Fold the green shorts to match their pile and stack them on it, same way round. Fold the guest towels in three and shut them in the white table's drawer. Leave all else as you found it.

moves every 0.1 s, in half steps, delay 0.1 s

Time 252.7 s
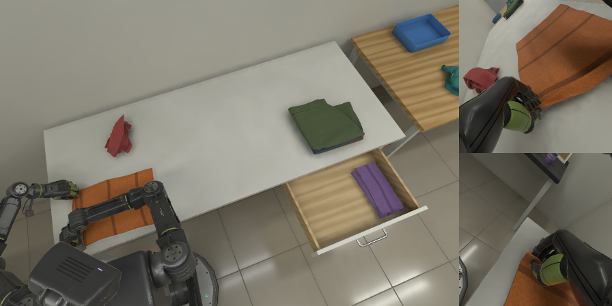C565 R334815292504600501407504463000t517548618i521563624m504564624r488562622l472563609e425768329 L313815341504600501407504463000t518454619i521438624m504440623r488439622l472438610e287759262

R511506502t503521488i499480492m501489496r500498500 L508506501t502478488i500519493m500508498l500502500
R511506502t503522487i498479492m501489496r500498500l500498500 L506506501t502477487i499520492r500502500l500502500
R510506500 L506506501t502475485i498521491m501508497
R510506500m500488496 L506504501t502474485i498522491m501508497r500502500l500502500
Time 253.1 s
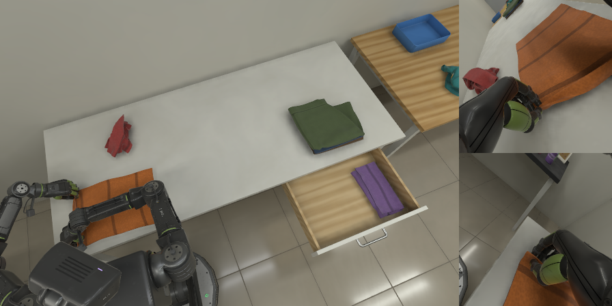C565 R335815293504600502407505463000t517549618i521562624m504563624r488560622l472561609e426768329 L314815342503600501407504463000t518454620i521439625m504443624r488442622l472440610e287759262

R511506502t503522487r500498500 L506504501
Ri500478492l500499500 L506506501t504474485i501523491
R508506501t504523486i500478491m501488495 L506506501t504473484m501508496r500501500l500502500
R508506501i500477491l500499500 L504504501i502524490m501509496r500501500
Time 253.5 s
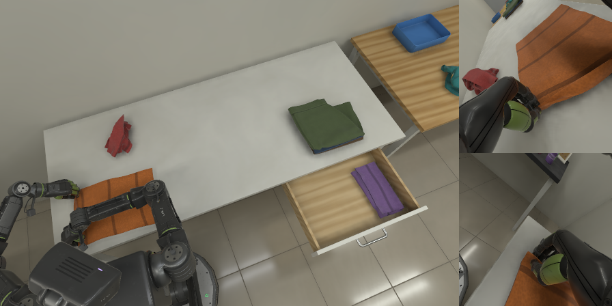C565 R336815293504600502407505463000t516549618i519563625m503562625r488558622l472560609e426768329 L315815342503600501407503463000t516453620i518438625m504444624r488444622l472442610e287759262

Rr500498499l500499500 Lr500502500
Rm501488495 Li501525490
R504504501
Rt505524486 Ll500501500
R504506501 Lt502472483m500510496
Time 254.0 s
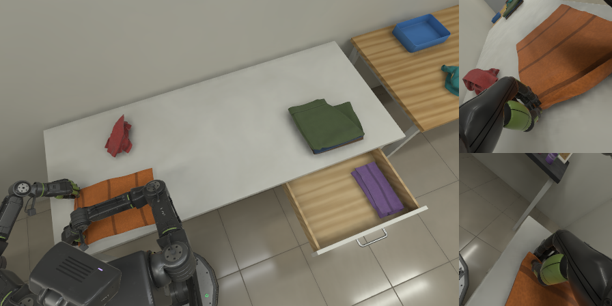C565 R336815293505600501407505463000t515549618i517562625m503561625r487557622l473558609e427768330 L315815342503600501407504463000t518453620i521439626m504444624r488446622l472444610e288759262

hold
Rm502488495l500499500 Lm501509496r500501500
Ri503477491 Lt502471483i499526489l501501500
Lm501509496
R506502499m501487495 L504502497
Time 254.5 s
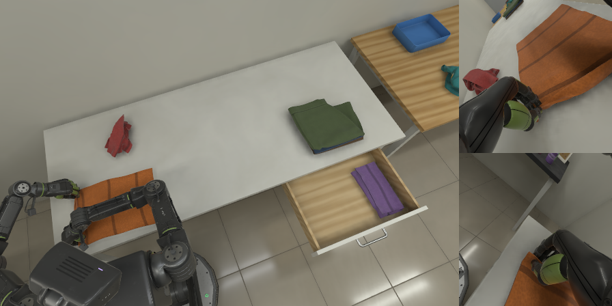C565 R336815293505600502407505463000t516549619i519563625m504562625r487557622l473558609e427768330 L315815342503600501407503463000t518452620i520438626m504445624r488447622l472445610e288759262

R508494499 L504496499t503471482i501527489r500501500l500501500
R510482500r500498500 L506486501
R512470500500502500500t502525485i497476490 L513472504i501528488m502510495r500501500
R516462501500502502500l500499500 L517462505t503470481i499528488r500501500l500501500
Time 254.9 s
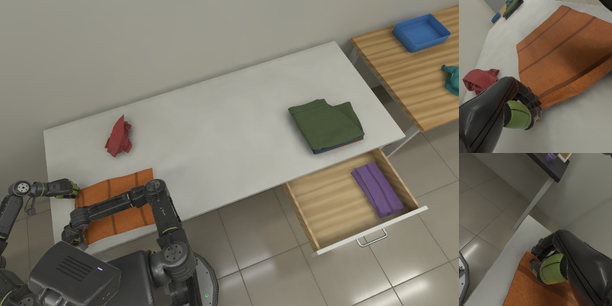C565 R337814294505600502407506463000t518549619i523562625m504561626r487557622l473558609e427767330 L316814342503600501407503463000t518452621i520438626m503445624r488448622l473446610e287758262

R521458502m500488494r500498500 L521458506
R525460505t502525485i488480491m500488494l500499500 L524460508
R528462507i488481492r500497499l500499500 L528460509500502500500
R530466507500502500500i492478491m502487495l500499500 L532464510
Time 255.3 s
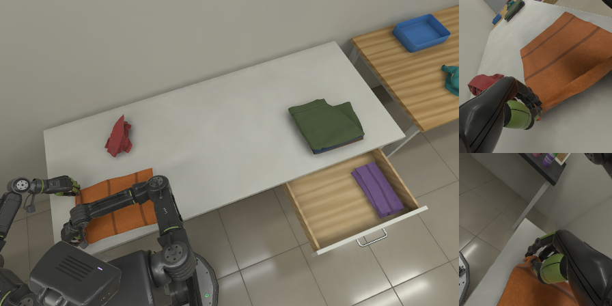C565 R341806295504600502407505464000t515551618i528559625m503560625r487556622l473557609e430764333 L320806343503600501407503463000t519452621i521439627m505445625r488449622l472447610e287756263

R532470510i498475489m503486494 L537470512500502500500
R534476510l500499500 L537474512
R536480510500502500500 L539478511502502500500
R536484510t506524485 L541482513
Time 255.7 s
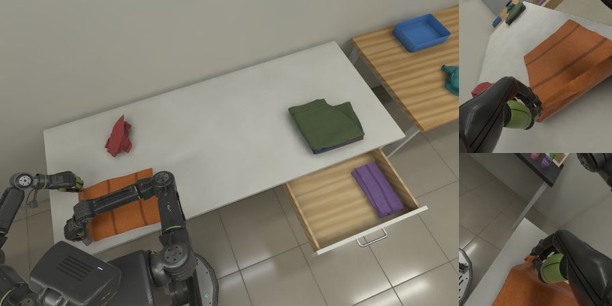C565 R347800297504600502407504465000t514552618i524561626m503561626r487555622l473556609e436761336 L326800346503600500407503465000t519452621i521439627m505445625r488449622l472447610e288754267

R536486510m501485493 L539486513500502500500
R532488508500500498500 L534490510e510492521
R526492507 L526494507
R517496503500502500500r500498500 L517494505
